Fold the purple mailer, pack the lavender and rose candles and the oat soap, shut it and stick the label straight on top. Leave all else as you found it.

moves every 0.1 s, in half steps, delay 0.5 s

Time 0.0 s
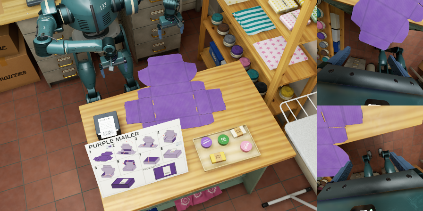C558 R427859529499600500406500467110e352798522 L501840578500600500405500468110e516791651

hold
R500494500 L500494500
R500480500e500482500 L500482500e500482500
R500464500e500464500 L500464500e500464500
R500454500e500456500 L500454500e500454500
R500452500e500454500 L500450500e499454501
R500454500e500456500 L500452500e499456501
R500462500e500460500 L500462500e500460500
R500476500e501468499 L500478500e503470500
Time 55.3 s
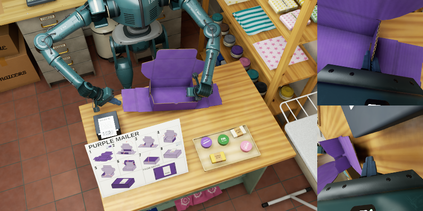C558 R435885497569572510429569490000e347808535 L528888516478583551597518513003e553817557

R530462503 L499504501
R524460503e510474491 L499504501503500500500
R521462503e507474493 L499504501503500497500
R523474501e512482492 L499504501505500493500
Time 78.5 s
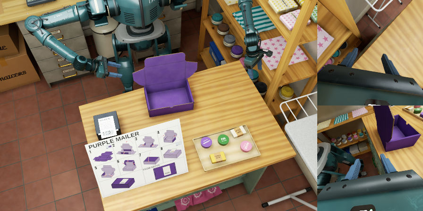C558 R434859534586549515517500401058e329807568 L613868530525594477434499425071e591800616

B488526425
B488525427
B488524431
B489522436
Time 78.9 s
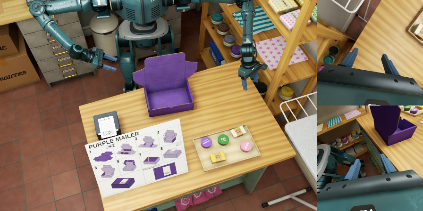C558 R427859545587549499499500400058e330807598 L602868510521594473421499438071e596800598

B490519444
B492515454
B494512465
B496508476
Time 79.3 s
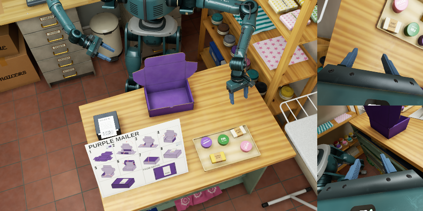C558 R421859561584549479476500403058e338807635 L584868487514594469409499458071e598800574

B497504488
hold
B500500499
B500500497
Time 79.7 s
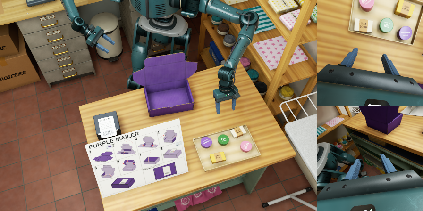C558 R419859575579549465459500409058e350807661 L566868473508594467403499474071e595800556

B499501495
B499502494
B498503493
B498504491
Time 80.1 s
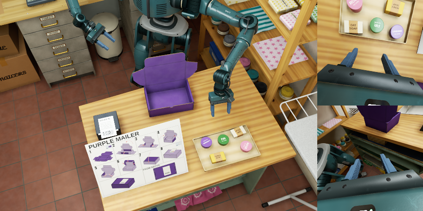C558 R419859578578549461455500411058e354807668 L561868470507594466402499479071e594800552

B498504490
B498504488
B498504487
B497504486
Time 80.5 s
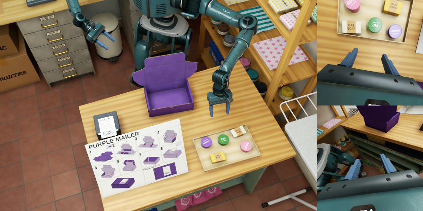C558 R418859579577549460454500411058e355807669 L559868469506594466402499480071e593800550

B497505486
B497505485
B497505484
B497505484
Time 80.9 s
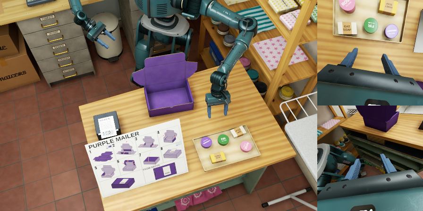C558 R419859581576549458451500413058e358807674 L556868467505594466401499483071e593800547

B497506484
B497506483
B497506482
B497506482
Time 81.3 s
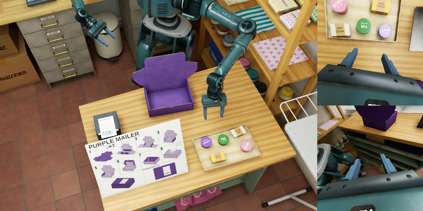C558 R419859585574549454447500415058e363807680 L551868464504594466401499488071e591800543

B496506483
B496506483
B497505484
B497505484
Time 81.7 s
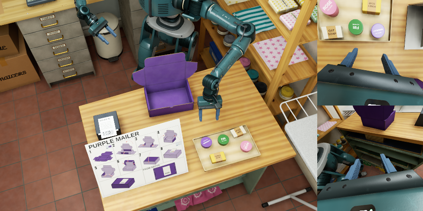C558 R419859589572549451443500418058e368807686 L545868461502594466400499493071e589800538

B497505485
B497505485
B498505486
B498504487
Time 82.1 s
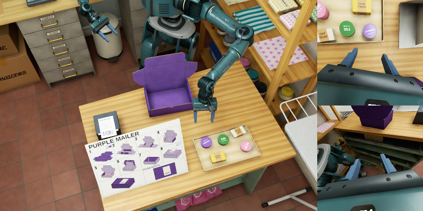C558 R420859593569549447439500421058e374807693 L538868459500594466400499498071e587800533

B498504488
B498504489
B498503491
B498502492
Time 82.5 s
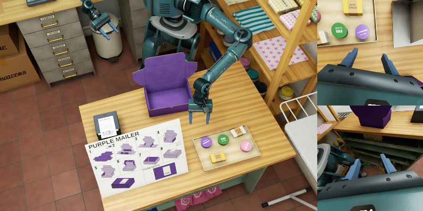C558 R420859596566549444435500424058e379807699 L533868457498594466400499503071e584800529

B499502494
B499502495
B499502496
hold
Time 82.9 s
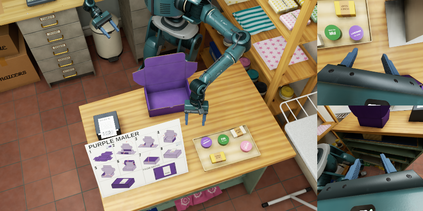C558 R421859599564549441432500427058e384807703 L528868455497594466400499507071e582800525

hold
hold
hold
hold
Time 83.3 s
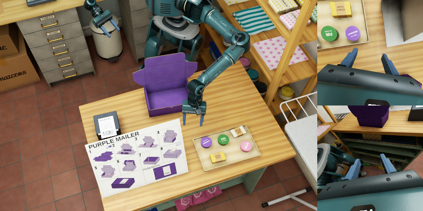C558 R421859601563549440431500428058e386807705 L525868455496594466400499509071e581800523

hold
hold
hold
hold
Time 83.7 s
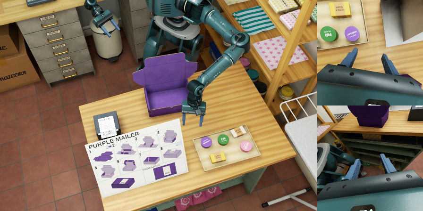C558 R422859601563549440430500428058e387807705 L525868455496594466400499509071e581800523

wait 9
L525504480500504500504
L549508459500506500500
L559510449500508500500
L556512452500508497500
L549526459499508499500
L538542468499506499500
L525554480
L509560492
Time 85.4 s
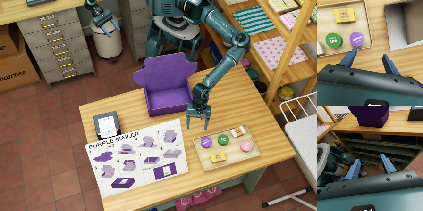C558 R422859601563549440430500428058e387807705 L532869449495594466401499512075e582800524

L500554500
L501540501e490504492
L499520501
L500506500
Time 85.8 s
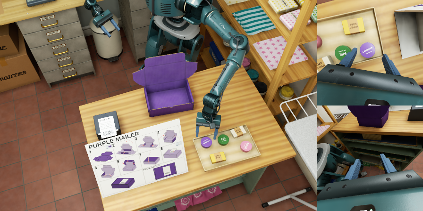C558 R422859601562549440430500428058e387807705 L542876441494594467402500517075e580803522

hold
L500500500500500500475
hold
hold
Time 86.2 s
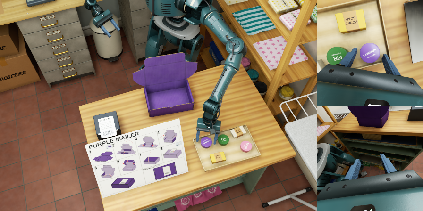C558 R422859601562549440430500428058e387807705 L542887440494594466402500517075e577805520

hold
hold
hold
hold
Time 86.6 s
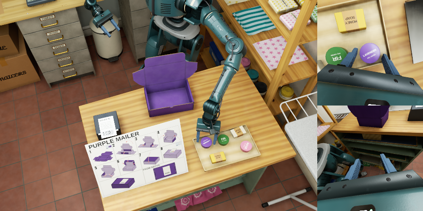C558 R422859601563549440430500428058e387807705 L542887440494594466402500517067e576805520

hold
L500452500
L499404501
L491386508500506500500
L479398519500514500500
L452434543501530501500
L427472568501546501500
